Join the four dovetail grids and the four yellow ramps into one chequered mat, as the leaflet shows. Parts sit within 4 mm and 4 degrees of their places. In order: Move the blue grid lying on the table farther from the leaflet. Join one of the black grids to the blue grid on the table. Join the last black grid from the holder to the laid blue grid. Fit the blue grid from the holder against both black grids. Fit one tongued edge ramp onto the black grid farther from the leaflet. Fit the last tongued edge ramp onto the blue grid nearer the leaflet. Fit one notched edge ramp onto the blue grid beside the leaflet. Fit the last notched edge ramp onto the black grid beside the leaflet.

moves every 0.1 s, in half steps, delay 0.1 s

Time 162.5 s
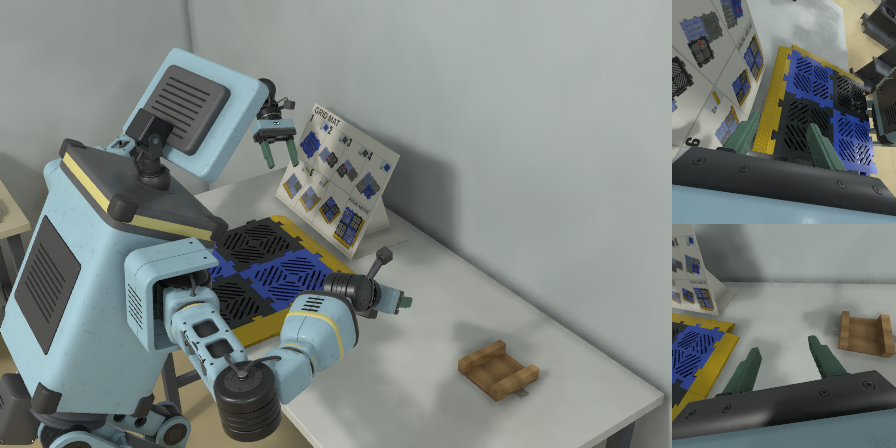C531 R522749591544558569584500446066e457720488 L459749745526567431418478447066e375719750

hold
hold
hold
hold
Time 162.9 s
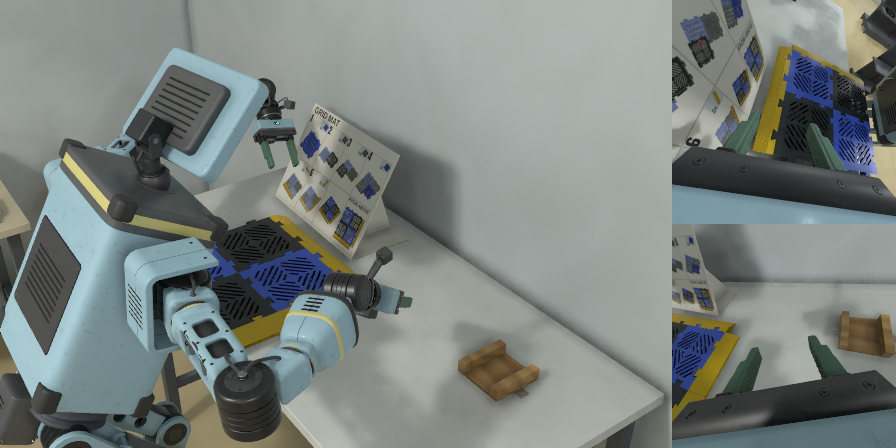C531 R522749591544558569584500446066e457720488 L459749745526567431418478447066e375719750

done
